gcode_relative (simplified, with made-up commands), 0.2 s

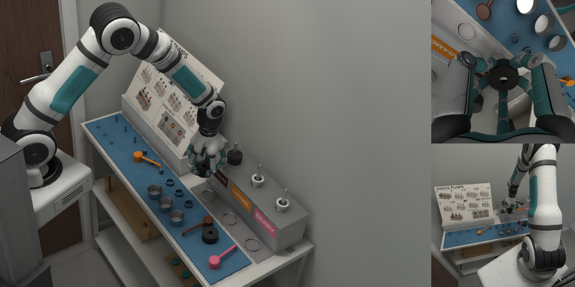R 518 -240 167, 0 0 -100, 53 85 0, 46, tips 0 -30 146, 29 -10 146, 18 26 146, -18 25 146, -29 -10 145. Base. Camera -564 -906 1330, 66 39 -64, 57 -82 9

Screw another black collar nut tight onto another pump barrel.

G91 G1 X5.8 Y-34.8 Z16.5 A0.3 B-0.1 C8.1 S31.5
